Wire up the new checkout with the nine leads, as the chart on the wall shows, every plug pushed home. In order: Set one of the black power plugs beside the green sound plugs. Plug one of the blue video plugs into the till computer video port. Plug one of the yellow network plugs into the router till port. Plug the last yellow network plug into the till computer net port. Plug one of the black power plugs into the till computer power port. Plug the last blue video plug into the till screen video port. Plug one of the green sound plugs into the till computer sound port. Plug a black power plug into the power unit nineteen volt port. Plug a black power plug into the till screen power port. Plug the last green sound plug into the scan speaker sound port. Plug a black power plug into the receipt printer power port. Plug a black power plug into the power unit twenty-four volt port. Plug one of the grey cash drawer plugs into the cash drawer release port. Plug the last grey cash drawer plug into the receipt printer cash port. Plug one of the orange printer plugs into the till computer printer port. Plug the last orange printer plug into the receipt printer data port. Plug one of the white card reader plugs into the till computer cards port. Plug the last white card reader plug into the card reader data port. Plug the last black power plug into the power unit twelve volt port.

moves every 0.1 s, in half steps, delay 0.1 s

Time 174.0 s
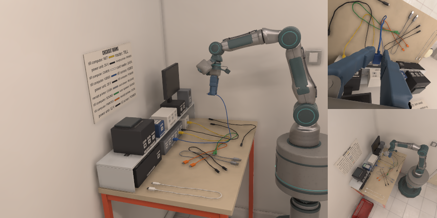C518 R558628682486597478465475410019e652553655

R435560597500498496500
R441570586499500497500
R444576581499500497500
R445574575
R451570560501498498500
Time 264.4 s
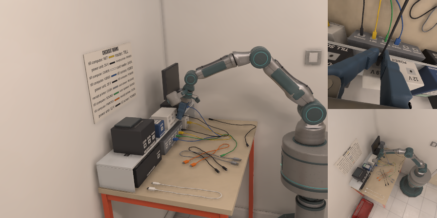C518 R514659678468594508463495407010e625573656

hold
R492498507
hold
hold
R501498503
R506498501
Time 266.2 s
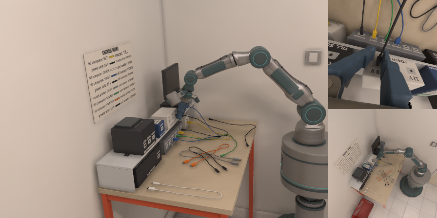C518 R514656678467594508463495407019e626572656

R525450491498496499500
R548458483497480496500
R584462473498454492500
R613472465500436488500
R623482461500432488500
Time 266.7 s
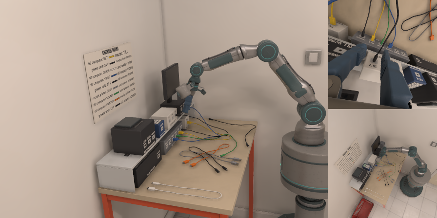C518 R533647672472596497497496400040e640562655

R620496461499432486500
R617508462502434485500
R616522464502434485500
R613538465503434486500
R611550468505434487500
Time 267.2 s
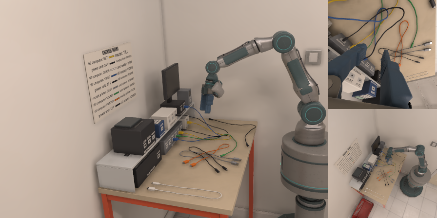C518 R560651663486598487548496413040e656554652

R610558467507436488500
R610560467509436489500
R609562469508436490500
R609562469509436491500
R608560471511436492500
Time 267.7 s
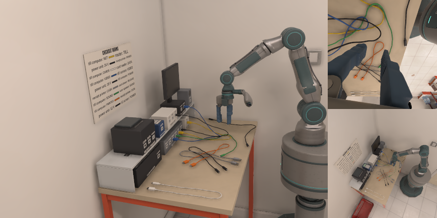C518 R588667655500600491589496454040e666551648

R601560471510440494500
R590564474509448496500
R570560482506460497500
R545546489504474497500
R524528495501488498500
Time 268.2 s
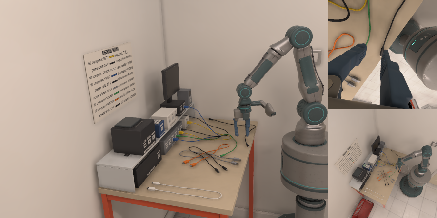C518 R608683649505600500600495494040e670550645

R508512498501496498500
hold
hold
hold
R506504497500510500496
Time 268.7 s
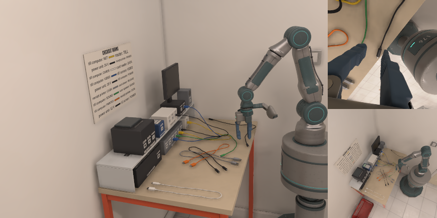C518 R608685648506600500600494496040e668550645

R511514492500522500500
R517528489500536500500
R519536486499544502500
R518536487499536502500
R511530492500522500500
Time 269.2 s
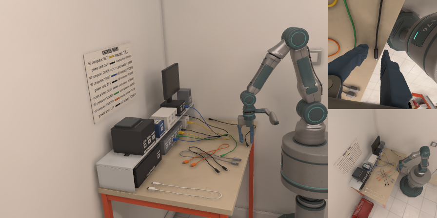C518 R612692646505600499594495468036e664551645

R504522497
R500512500
R498506503499500502500
R496504503
hold
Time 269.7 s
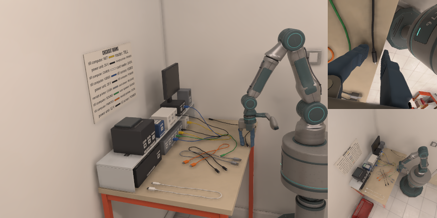C518 R612696645505600498593495464035e661552645

hold
R499502502
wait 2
R503502504
R504502505498500499495
R504504505
R504504505501500498486
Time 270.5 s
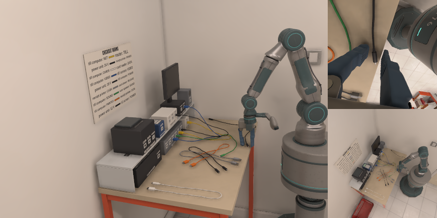C518 R611696646504600498593496464032e661552645

R505506503
R503502502500500500493
R504504500
R503502499
hold
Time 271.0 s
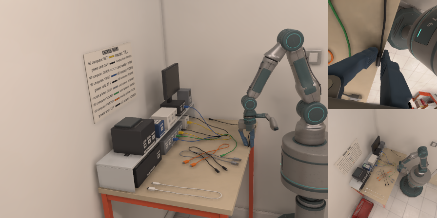C518 R612697646505600498593495464013e660552645

hold
R503502499499500497493
R503502499499500497493
R503500499500500500495
R503500499500500500495
R503500499500500500495
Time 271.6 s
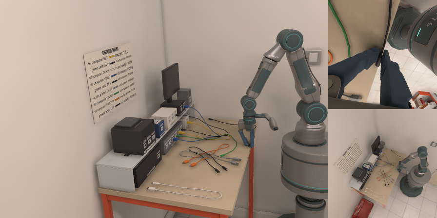C518 R612697646505600498593495464010e659552645

hold
hold
R503492499
R502482501
R496462503500502500500
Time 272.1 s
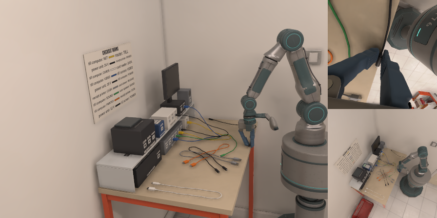C518 R612696646505600498593494464010e661552645

R491446509500506500500
R476434519500516500500
R458430530500526500500
R440428542500538500500
R428428551500546500500
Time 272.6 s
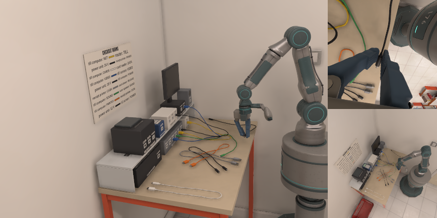C518 R603680652505600497585494447010e669550647

R423428556502548501500
R421428557502548501500
R422426555502548501500
R422426555502550501500
R421428557502550501500
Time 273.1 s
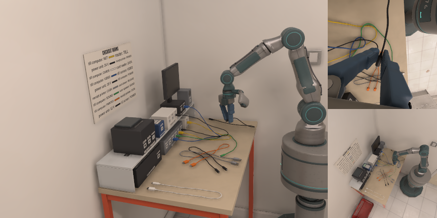C518 R583661666503600495554494416010e662552651

R421430557502548501500
R418440557500550500500
R414452560502552501500
R408472563502552501500
R403488567502554501500
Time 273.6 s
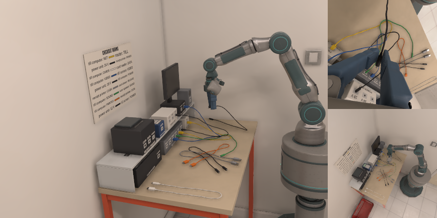C518 R560647682502600495510495401010e647559658

R397508571501558503500
R395526574501558503500
R407542565501548503500
R427548553501534503500
R457536531503518504500
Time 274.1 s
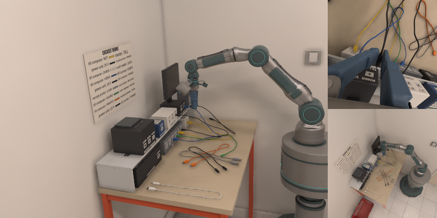C518 R535655700499600494465494407010e625577669

R482520513
R496506503502502501500
R500502500
R500500500500500500500
hold
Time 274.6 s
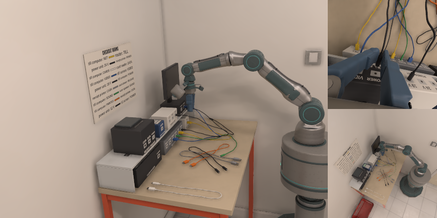C518 R533657701499600495463495407010e623579670

hold
R503498499
hold
hold
R503498499
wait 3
R497496501
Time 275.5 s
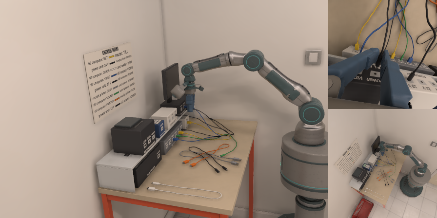C518 R533657701498600495463495407010e623579670

R492496502
R485496506
R481496505
R483498506
R489502503
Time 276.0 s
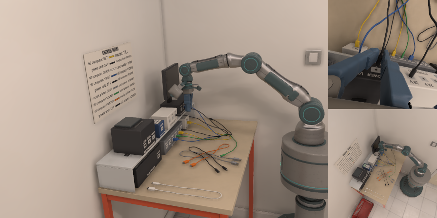C518 R529657702499600495463495407010e619584672

R495504502
R497500501
R497498501
R497500501
R497500501
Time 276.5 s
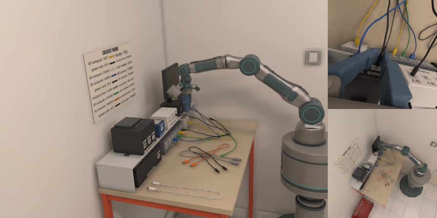C518 R528657703498600495463495407010e617586672

R497500501500498500500
hold
hold
hold
R497498501
R495498502
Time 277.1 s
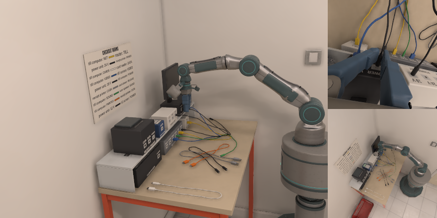C518 R527657703499600495464495407010e617587672

R489498503
R486498504
R486498504
R488498505
R497498501
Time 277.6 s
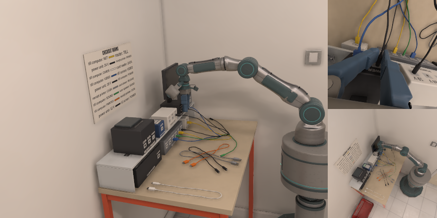C518 R526657703499600495464495407010e615589673

hold
hold
R503498499
R505498498
R506498497
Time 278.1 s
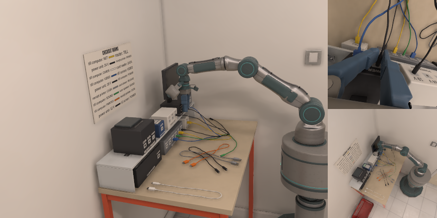C518 R526657703498600495464495407010e616588673

hold
hold
R506498497498500499510
R506498497498500499509
hold
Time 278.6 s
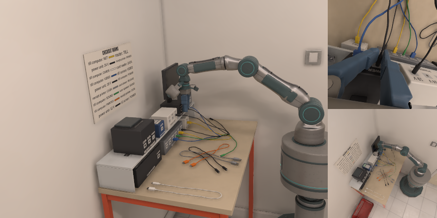C518 R526657703498600495464495407010e616588673

hold
hold
hold
R502494501
R500480500
